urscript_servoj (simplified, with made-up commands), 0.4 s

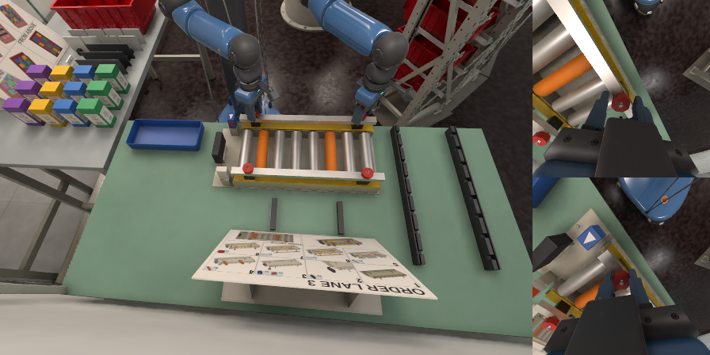R joints -35 22 77 0 -98 162, 481 64 114, 0 0 -100, -79 61 0, 29. L joints 21 23 74 0 -98 -162, 545 394 114, 0 0 -100, -63 78 0, 44. Torso joints 827. Base. Camera 1016 78 730, -44 0 -90, 12 99 -6
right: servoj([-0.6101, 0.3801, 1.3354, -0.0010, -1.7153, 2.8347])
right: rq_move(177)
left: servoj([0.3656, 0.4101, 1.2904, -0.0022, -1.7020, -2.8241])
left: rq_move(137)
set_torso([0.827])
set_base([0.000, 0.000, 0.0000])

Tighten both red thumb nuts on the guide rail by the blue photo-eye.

right: servoj([-0.6099, 0.3778, 1.3380, -0.0007, -1.7156, 2.8312])
right: rq_move(145)
left: servoj([0.3646, 0.4099, 1.2917, -0.0026, -1.7027, -2.8243])
left: rq_move(145)
set_base([0.000, 0.000, -0.0004])
